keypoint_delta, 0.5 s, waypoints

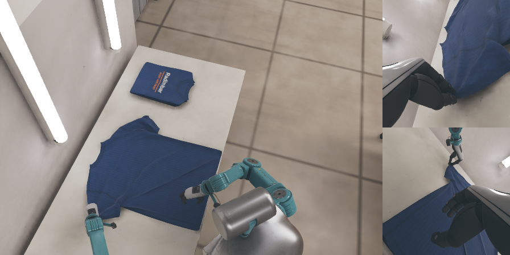R 68 1579 656, 0 100 0, -100 0 7, 46, tips 15 16 124, 21 77 125, 4 78 125. L -405 1680 615, -19 98 5, 32 11 -94, 0, tips 15 -36 125, 21 -50 126, 5 -49 125. Base. Camera 1726, 3 83 56, 100 -4 0

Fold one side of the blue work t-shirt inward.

R500500500505499500496499500t500500500i500500500m500500500 L500500491500499498498499497t505459478i497527486m500511493 B488530470
